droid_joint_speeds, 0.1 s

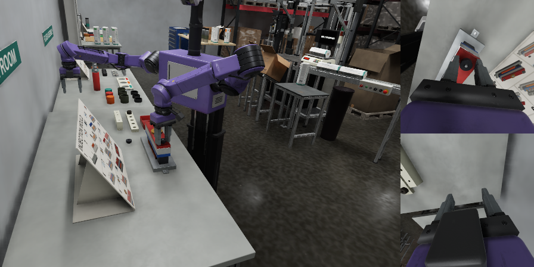R joints 151 101 43 101 -48 -132 -7, 399 -541 179, 0 0 -100, 86 -51 0, 66. L joints 130 38 48 126 -51 -72 -7, 386 130 128, 0 0 -100, 99 -16 0, 37. Torso joints 781. Base. Camera 1070 808 635, -73 -52 -44, -61 79 8

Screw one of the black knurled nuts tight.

[0.00, 0.00, 0.00, 0.00, 0.00, -0.01, 0.01, 0.29, 0.34, -0.30, -0.32, 0.00, 0.22, 0.39, 1.64, 0.60, 0.000, 0.000, 0.000, 0.00]
